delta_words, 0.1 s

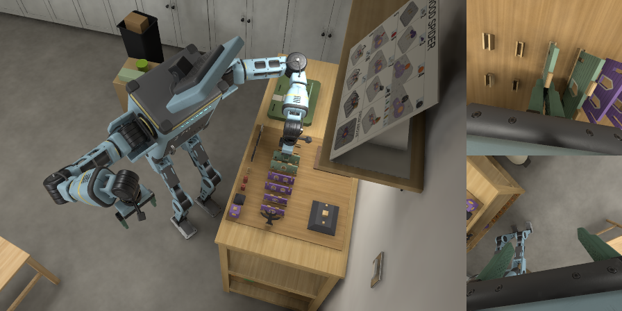R -339 1248 595, 0 100 0, -72 0 -69, 110. L 242 1560 1050, -1 100 0, -28 -1 -96, 6. Base. Camera 1634, -1 83 56, 100 1 0

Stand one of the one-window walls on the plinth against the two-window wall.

R right 0 L up 19 close 6 B500500500
